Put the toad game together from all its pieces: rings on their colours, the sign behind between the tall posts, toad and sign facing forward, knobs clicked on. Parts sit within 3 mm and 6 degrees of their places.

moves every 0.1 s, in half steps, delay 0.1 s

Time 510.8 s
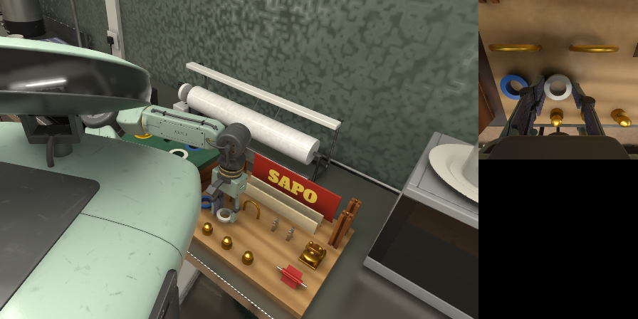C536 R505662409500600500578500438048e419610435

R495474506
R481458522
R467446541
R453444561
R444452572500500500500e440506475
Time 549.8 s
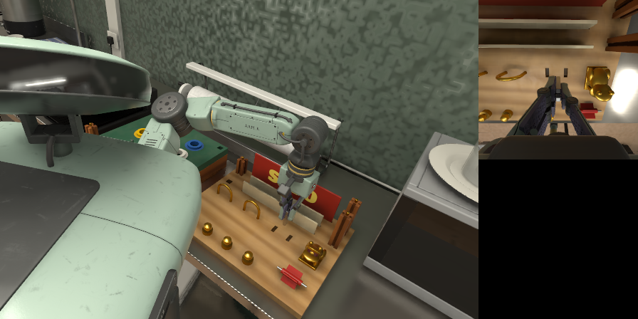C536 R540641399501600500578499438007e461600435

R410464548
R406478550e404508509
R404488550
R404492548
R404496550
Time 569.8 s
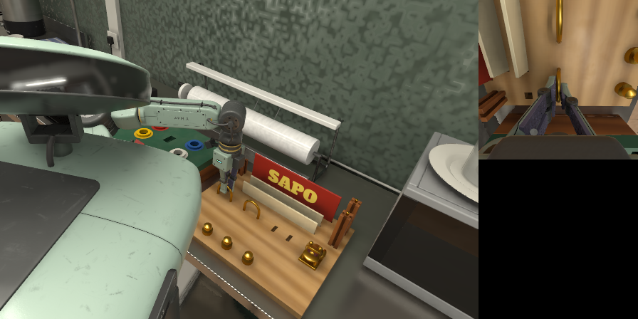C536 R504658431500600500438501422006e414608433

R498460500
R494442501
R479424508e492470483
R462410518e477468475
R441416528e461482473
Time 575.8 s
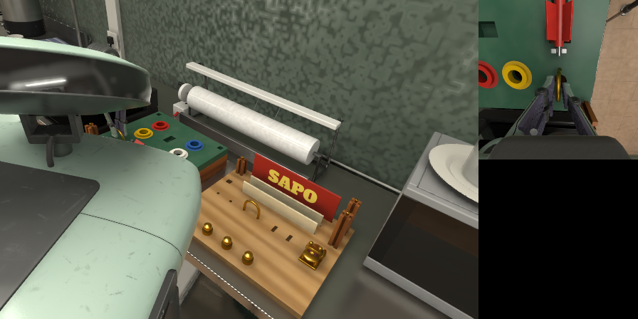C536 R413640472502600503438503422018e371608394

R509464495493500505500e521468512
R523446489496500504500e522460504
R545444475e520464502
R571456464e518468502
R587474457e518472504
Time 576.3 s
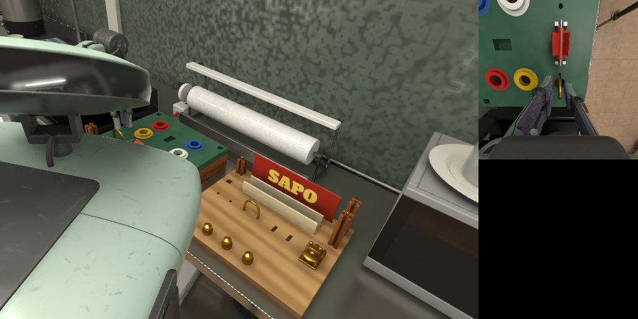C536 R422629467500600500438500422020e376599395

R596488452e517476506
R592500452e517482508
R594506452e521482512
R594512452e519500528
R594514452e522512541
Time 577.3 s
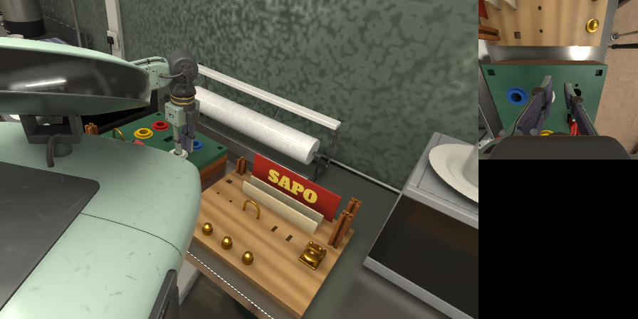C536 R475633440499600500438500422020e393596412

R594514452e564512559
R594516452e572512558
R594516450e577502549
R594518450e587508550
R594518452e590506542
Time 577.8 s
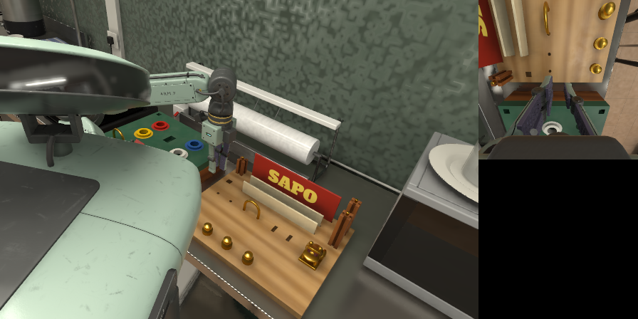C536 R503637426499600500438500422020e413597427

R594522454e594512539
R588526456e595518535
R573530462
R558534470
R536532480
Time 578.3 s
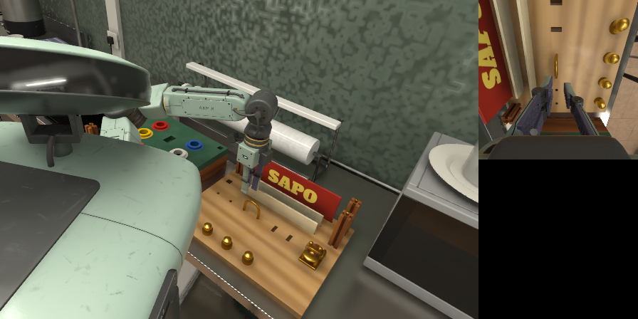C536 R524645415499600500438500422020e436600435

R517526492
R504516498
hold
hold
hold
R500510500
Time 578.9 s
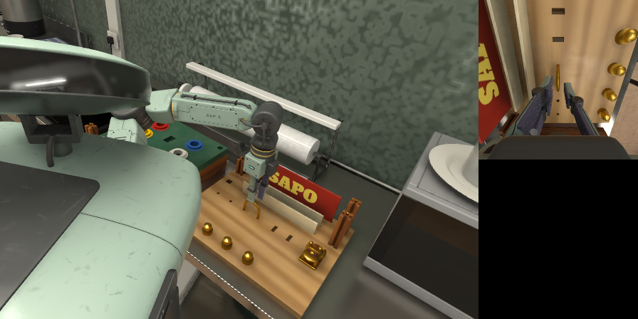C536 R525648415500600500438500422020e438602436

R502524500
R502536500e500510504
R500540500500500500496e498510504
R498532500
R500522500
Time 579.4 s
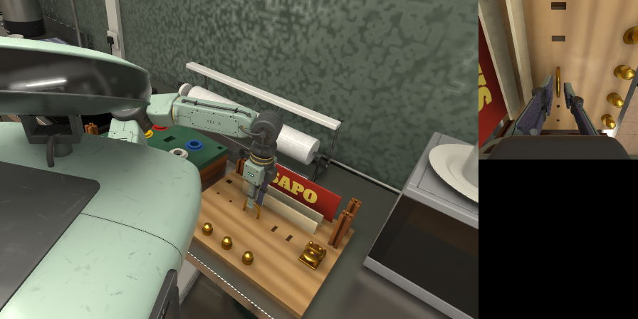C536 R525656415500600500438500422018e438605437

hold
hold
R500500500500500500484
hold
hold
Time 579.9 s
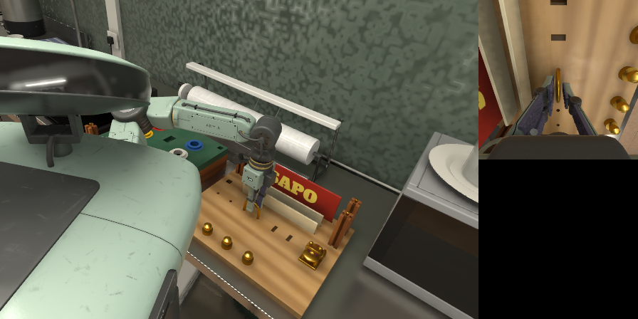C536 R525658415500600500438500422007e438605438

hold
hold
hold
hold
hold
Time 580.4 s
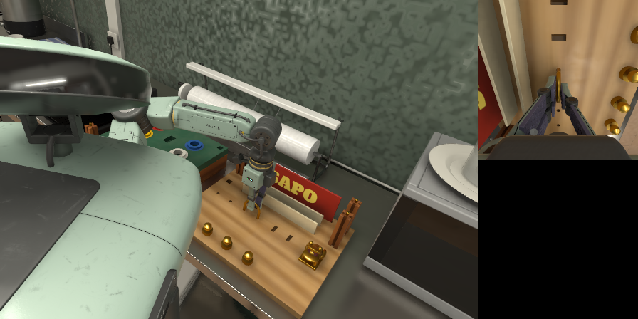C536 R525658415500600500438500422006e438605438

R500498500
R500490500
R498478498
R498460498
R494444501e497476490
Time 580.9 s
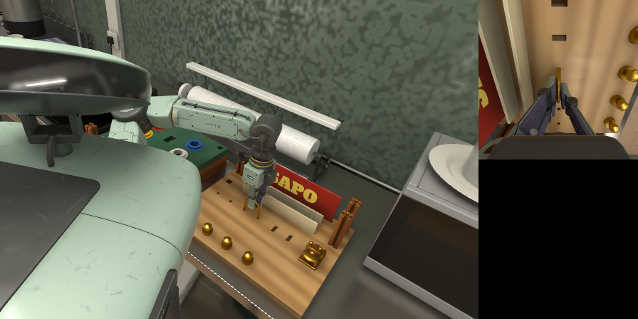C536 R525654415500600500438501422006e438604437

R477428507e480470484
R456420515e460474481
R433428525e440486483
R418444531502500500500e425500484
R407460536e413512482
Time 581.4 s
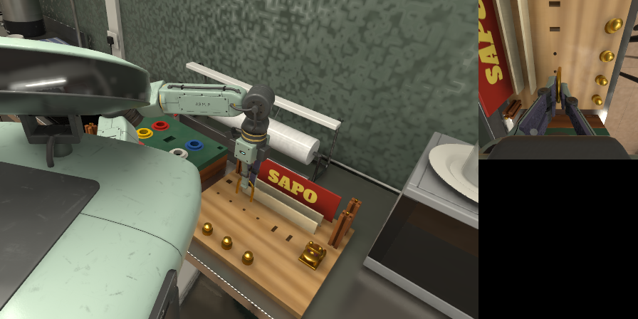C536 R511635420501600501438501422006e424599432

R405472536502500500500e414520480
R401480537e412526476
R397486537502500500500e404514459
R397490539e403508449
R397492539502500500500e406502437
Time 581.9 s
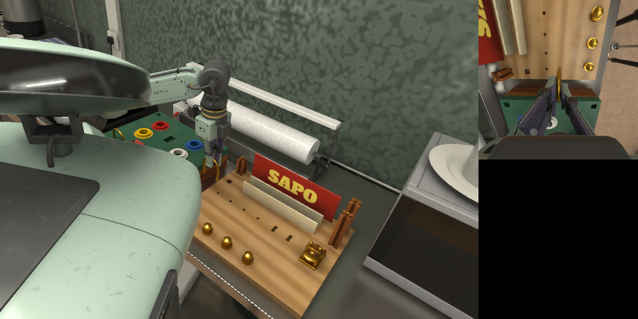C536 R484629430502600502438503422006e400604423

R397496539502500500500e411500430
R397498537502500498500e418496420
R403504535e431506430
R414512533502500500500e445502433
R435522525e459506449
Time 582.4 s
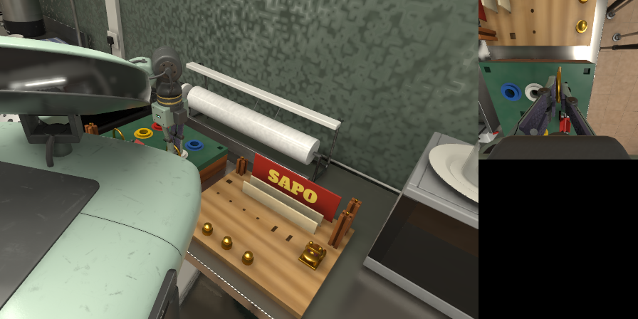C536 R457630439504600504438505422006e379605403

R458530515e473518473
R481530508
R494522503
R500512500
R502506500
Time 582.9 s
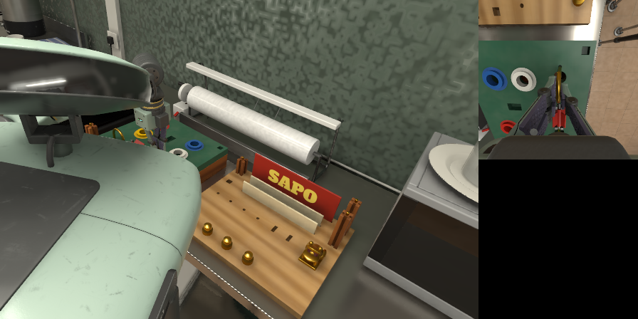C536 R451636441503600504438505422006e375609400

hold
R500500500
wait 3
R500502500
R500506498
R500508498
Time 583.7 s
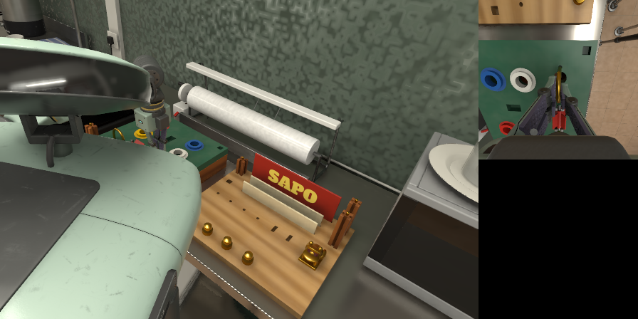C536 R451637441503600504438505422006e374609400

R500510500
R500510500
R500510500
R500510500e496500496
R500510500e497494492
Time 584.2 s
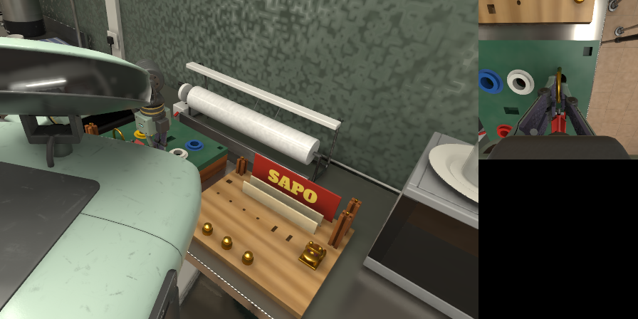C536 R451640441503600504438505422006e374610400

R500510500e497494492
R500512500e497494492
R500512500e497492490
R500510500e497492490
R500512502e497494492
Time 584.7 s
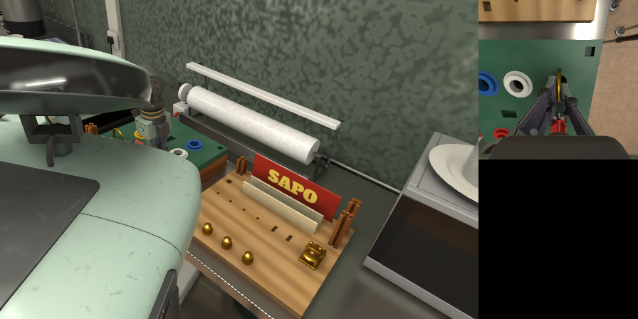C536 R451642441504600504438506422006e373608397

R500514502e498498496
hold
hold
R500512500
R500508500
R500504500
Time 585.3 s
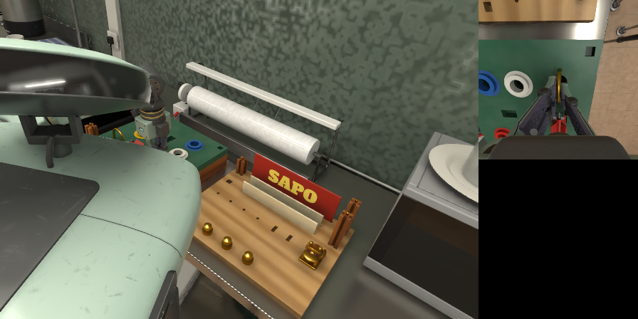C536 R451642441504600504438506422006e373607397

R500500500
R500498498
R500496498
hold
R498498500500500500500
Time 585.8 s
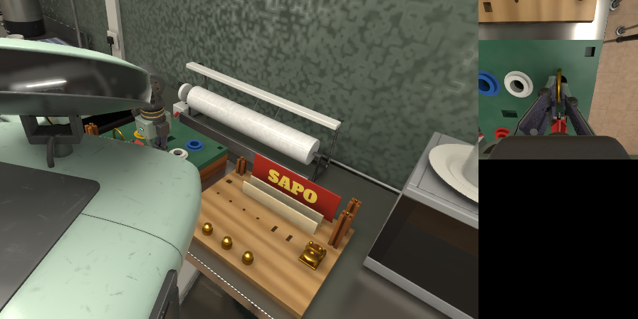C536 R451642441503600504438506422006e373607397

hold
hold
hold
R500498500
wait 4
R500498500
R500496500
R500494500
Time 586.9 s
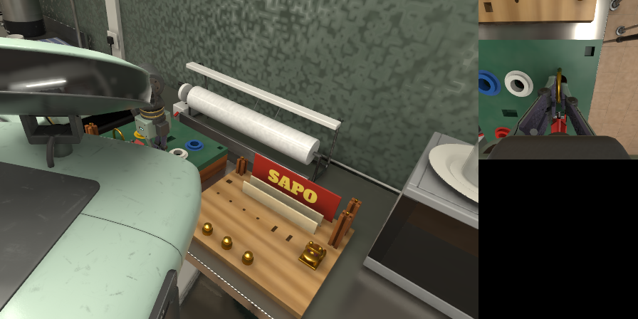C536 R451641441503600504438506422006e374607397

R500494498
R500494498
R500494500
R498494500
R500494500
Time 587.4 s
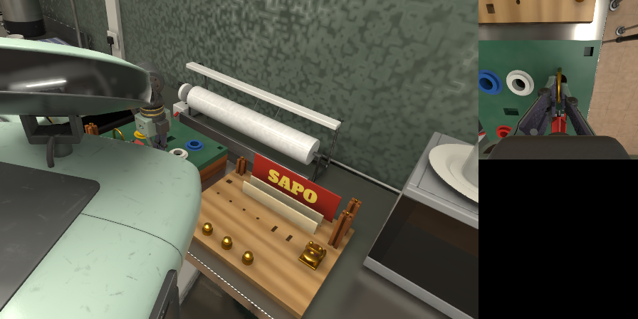C536 R451640441503600504438506422006e374606397

R500494500
R500494500
R500496500
R500496500
R500494500
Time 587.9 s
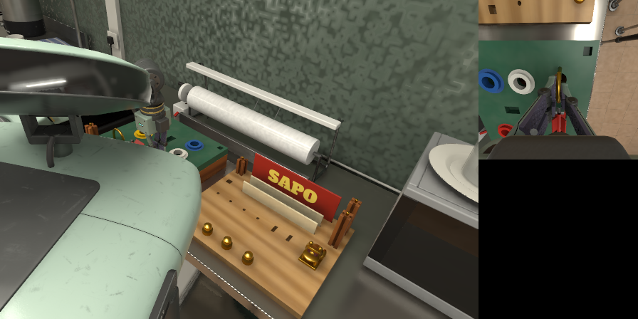C536 R451638441503600504438506422006e374606397

R500494500
R500494500
R500494500
R500492500
R500482500e502486496
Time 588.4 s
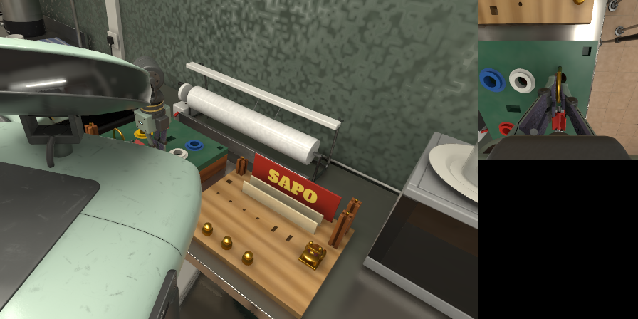C536 R451637441503600504438505422006e374605397

R500470500e507480495
R500456498e510478497
R500450500e512478499
R500468500
R500494500
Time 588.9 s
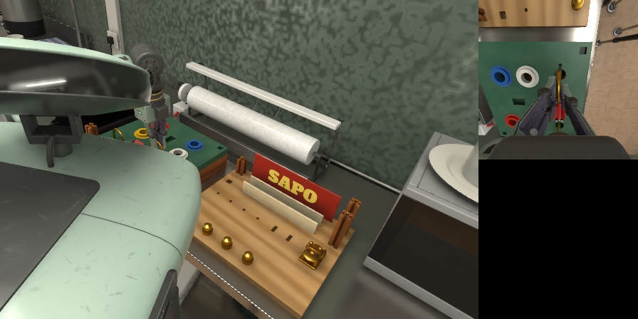C536 R451627441503600504438506422006e377600396

R500524500
R500544500
R500544500e488518499
R500530500
R500516500
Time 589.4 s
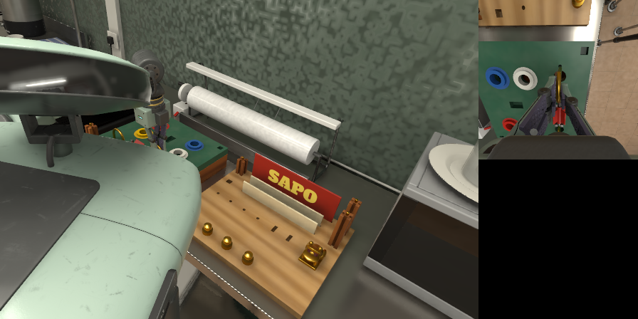C536 R451635441503600504438505422006e375604397

R500510500
hold
hold
R500500500
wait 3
R500500500
R500504500500502500500
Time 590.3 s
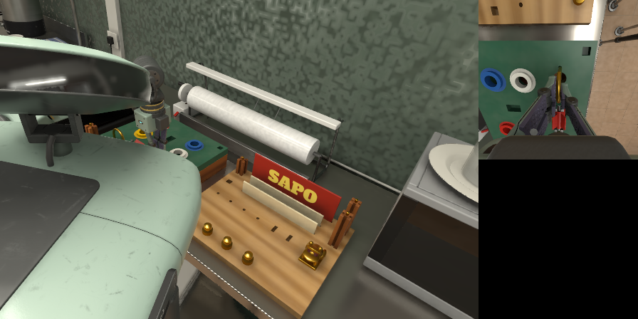C536 R451637441503600504437506422006e374605397

R502508500
R502510500
R500510500
R498510500
R500514500
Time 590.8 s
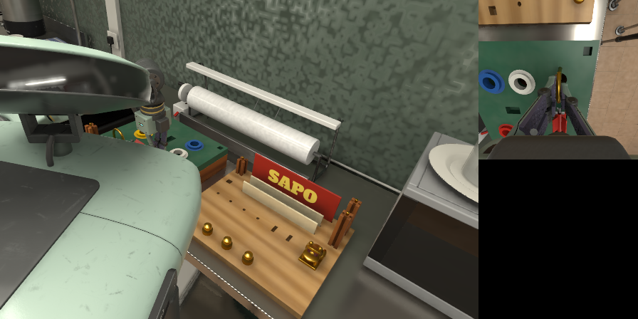C536 R451639441504600504437506423006e374606397

R500516500
R500516500
R500518500
R500518500e498500496
R500518500
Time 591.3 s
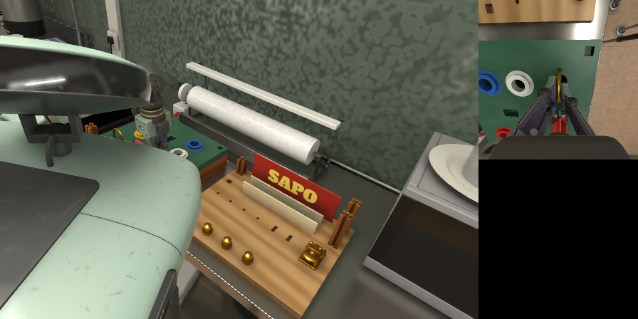C536 R451642441504600504437506423006e373607397

R500516500
R500514500
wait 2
R500508500
R500504500
R500500500
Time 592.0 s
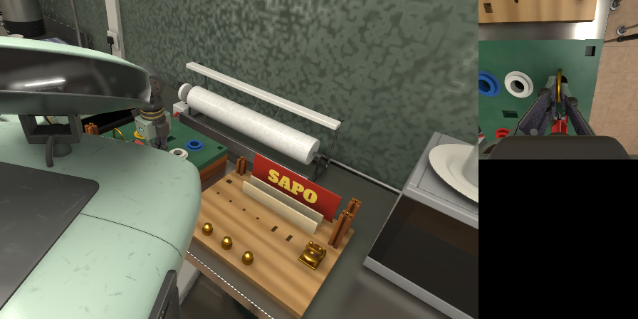C536 R451642441504600505437506423006e373607397

R500496498
hold
hold
R500500500
hold
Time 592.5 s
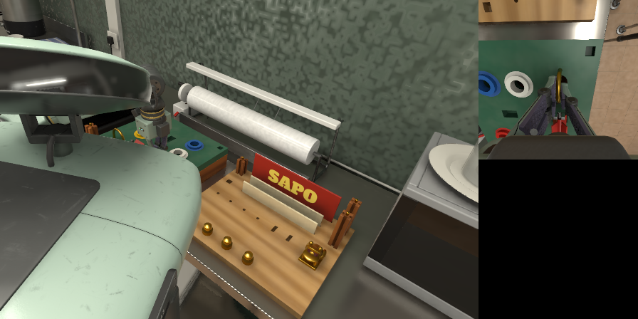C536 R451642441503600505437506423006e373607397

hold
hold
R500500500500500500510
R500500500500500500507
hold
hold
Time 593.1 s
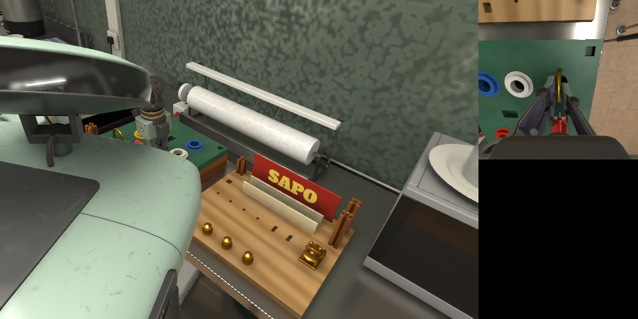C536 R451642441503600505437506423013e373607397

R500496500498500502507
R498482498493500505500
R504466496491500507500
R519446494e529460511
R537434490498500502520e537450512
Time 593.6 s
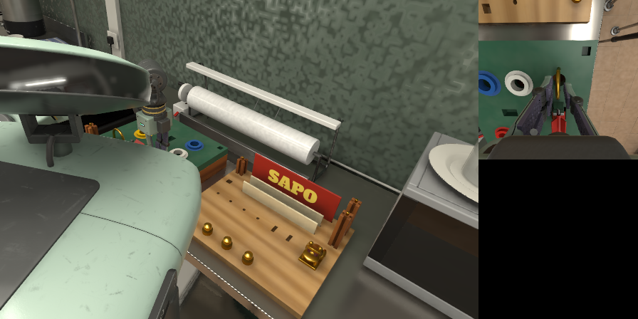C536 R453635441500600500437500422020e378602399

R564438483500500500500e548448521
R583452477e557452531
R595466475e565472552
R600478473e571492568
R600490473e575500569
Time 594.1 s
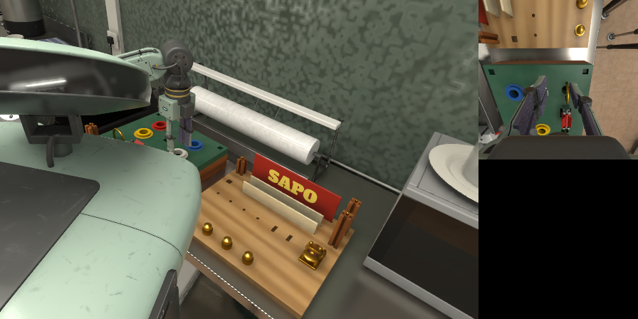C536 R473623436499600500437500422040e394592411

R602496471e582498562
R602498473e588502558
R604498471e598512561
R602500473e595506547
R604500471e599498535
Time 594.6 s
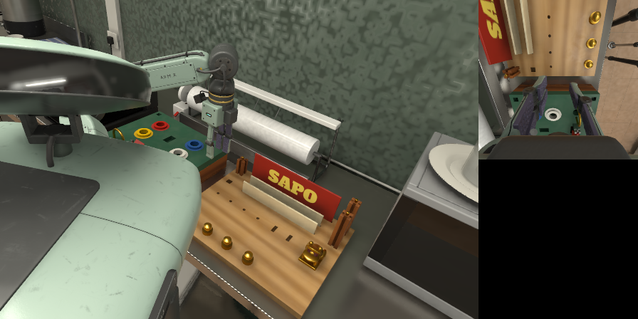C536 R501622428499600500437500422040e419592427

R600500473e601504530
R602500473
R602500473500498498500e603500512
R600498473e606510510
R602500473e605506500
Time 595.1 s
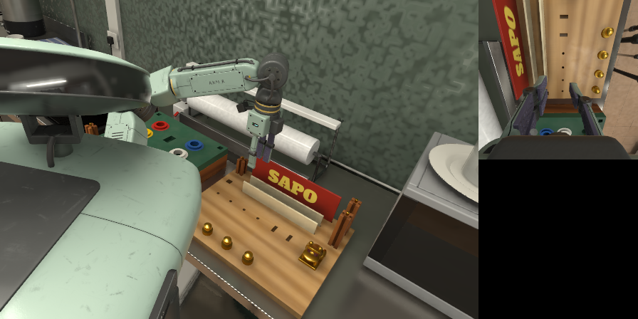C536 R532621420499600500438500422040e449593432

R601502475e598496487
R602500473e595492476
R602498471e598494471
R604500473e599498465
R601502475e595502458
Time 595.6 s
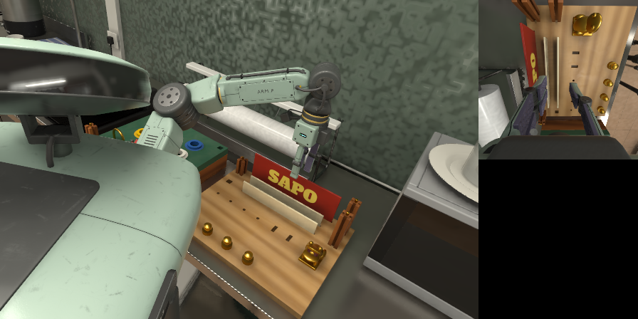C536 R557621413499600500438499422040e477592425

R599504475e594508454
R599506475e594512448
R597510477e591514442
R587516480e581518441
R568524486e561520455
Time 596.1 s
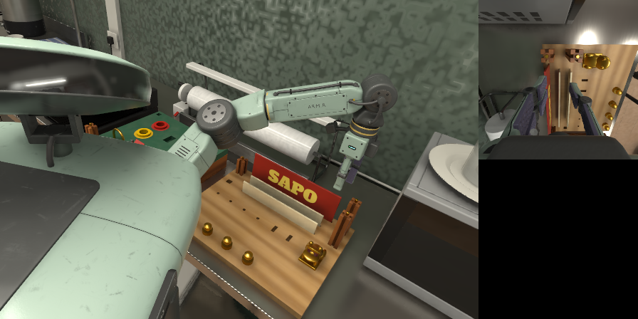C536 R587624405499600500438499422040e503596410

R547528491e539518472
R524524499e515512494
R506518503e499504506
R500508502e497502506
Re500502504
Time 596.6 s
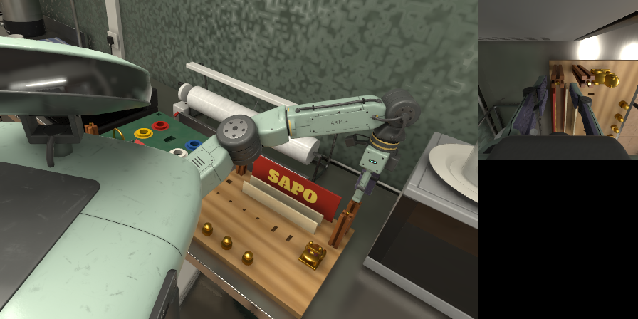C536 R593629403500600500438500422040e508599406

hold
hold
R500512502
R502528502
R502548502
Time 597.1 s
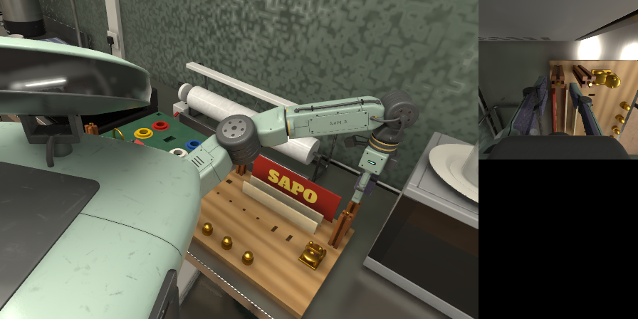C536 R593632403500600500438500422040e508600408

R500562500e491522525
R500562498e491520523
R500552500500500500496e494520519
R500538500e496516514
R498524500e497510510
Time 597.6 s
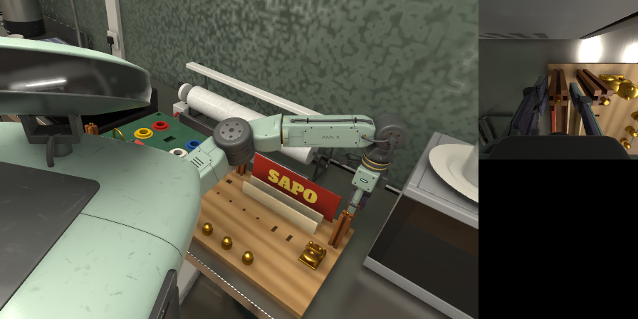C536 R593646403500600500438500422037e506606414

R500510500e498504504
hold
R500500500
R500500500500500500481
hold
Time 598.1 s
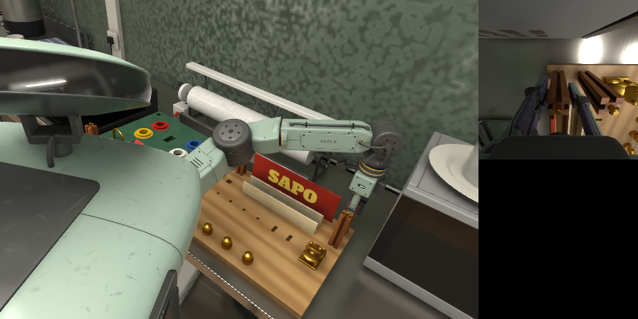C536 R593648404500600500438500422035e506606414

hold
hold
hold
hold
hold
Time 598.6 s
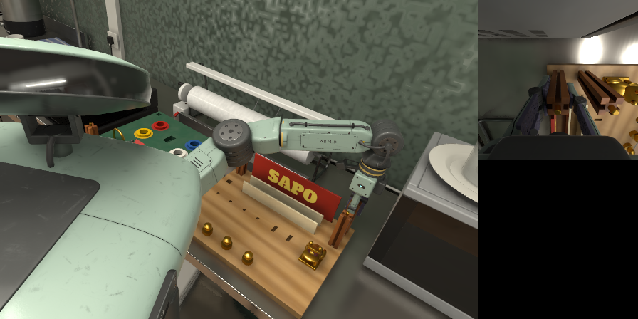C536 R593648404500600500438500422027e506606414

hold
R500498500
R500490500
R500476500
R498458500
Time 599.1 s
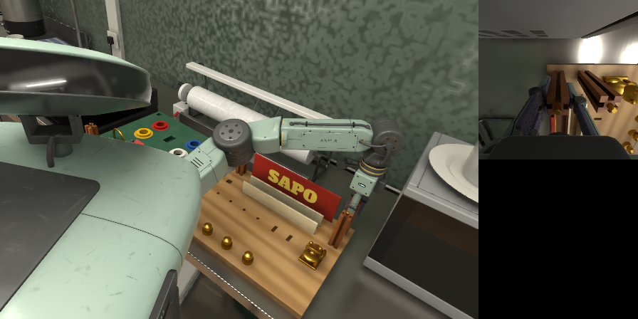C536 R593646404500600500438500422027e506605413

R498438500
R494416501e508460469
R487400505e504454464
R472396513e493456473
R456406517e479458488
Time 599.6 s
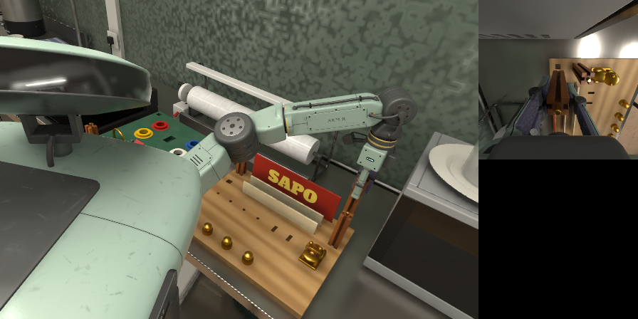C536 R589620405500600500438500422027e506595406

R434426529e452462519
R417450539e428470546
R404480548e410482564
R402502551e402492565
R401508555e399498559
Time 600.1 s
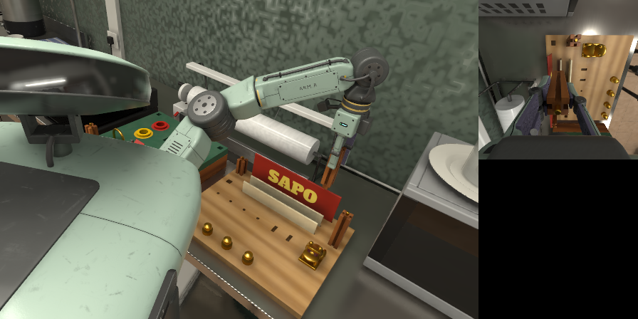C536 R565611417501600501438501422027e485588418

R403508556e404502550
R405510560e407506542
R406510562e412510534
R410510566e414512529
R412510569e419514523
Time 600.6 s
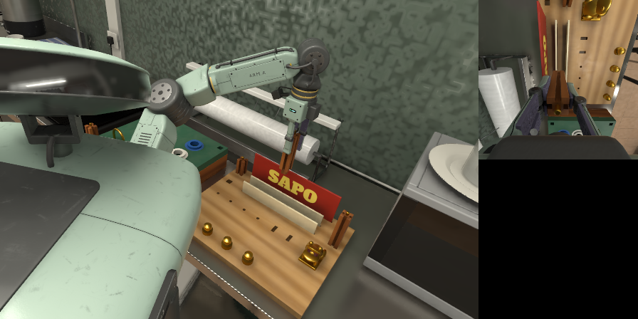C536 R539614434501600500438501422027e459590429

R414510571e424516518
R415508573e430518514
R417508577e434516511
R423508576e443516508
R425508580e449516504
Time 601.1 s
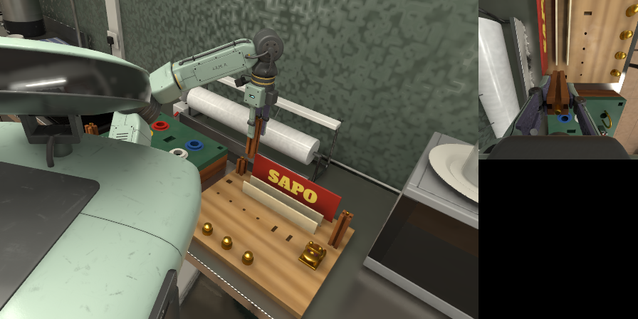C536 R518616452500600500438500422027e439595433

R424510584e455516503
R428514583e462514502
R439518576e470514503
R455528559e475518505
R469536541e479520506
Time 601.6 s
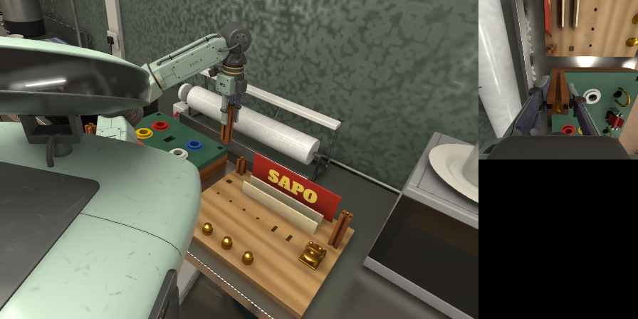C536 R499622474500600500438500422027e429600434

R486532521
R495524508
R500514500
hold
hold
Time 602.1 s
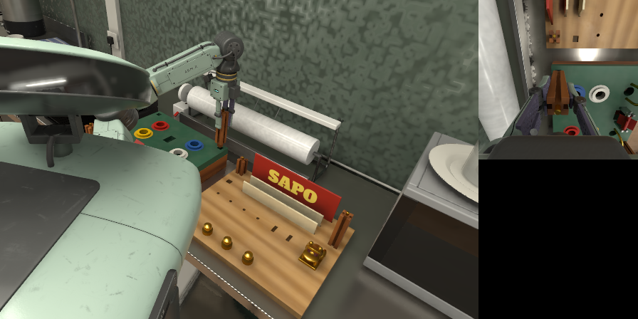C536 R498626476500600500438500422027e427603435

R502500498
hold
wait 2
R500502500
R502504500
R502506500
